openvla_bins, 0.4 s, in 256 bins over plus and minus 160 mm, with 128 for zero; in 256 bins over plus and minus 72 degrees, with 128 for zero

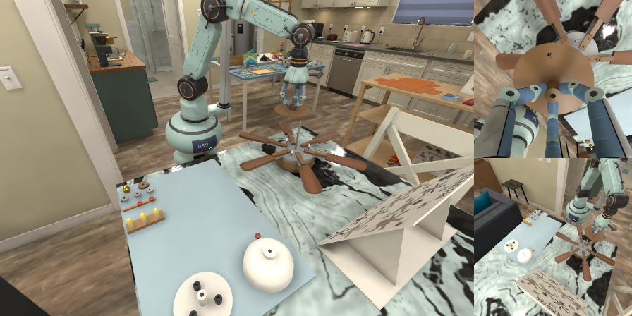R 237 -231 896, 1 82 58, -52 50 -69, 22, tips 0 -19 146, 17 9 145, -16 9 145. Base. Camera 574, 0 -82 -57

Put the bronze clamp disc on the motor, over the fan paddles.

140 155 90 129 133 130 13 128 128 128 128 128 128 128 128 128 128 128 128
